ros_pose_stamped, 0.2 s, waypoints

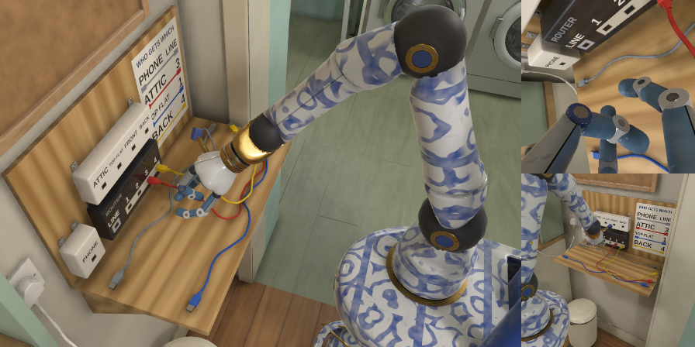R 577 62 107, 66 38 -64, -54 -35 -76, 31, tips 0 29 102, 18 10 146, -18 10 146. Base. Camera 223 568 827, 22 -65 -73, -95 -33 0
pose: {position: {x: 0.5773, y: 0.0617, z: 0.1071}, orientation: {x: -0.791, y: 0.442, z: -0.218, w: 0.362}}
gripper: {position: 0.0312}
thumb: {thumb_x: 0.0000, thumb_y: 0.0288, thumb_z: 0.1021}
index: {index_x: 0.0183, index_y: 0.0102, index_z: 0.1464}
middle: {middle_x: -0.0183, middle_y: 0.0105, middle_z: 0.1463}
base: {forward: 0.0000, left: 0.0000, turn_left: 0.000}

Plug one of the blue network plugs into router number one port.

pose: {position: {x: 0.5546, y: 0.0858, z: 0.1058}, orientation: {x: -0.837, y: 0.352, z: -0.170, w: 0.384}}
gripper: {position: 0.0313}
index: {index_x: 0.0185, index_y: 0.0105, index_z: 0.1461}
middle: {middle_x: -0.0182, middle_y: 0.0105, middle_z: 0.1463}
base: {forward: 0.0001, left: 0.0000, turn_left: 0.000}
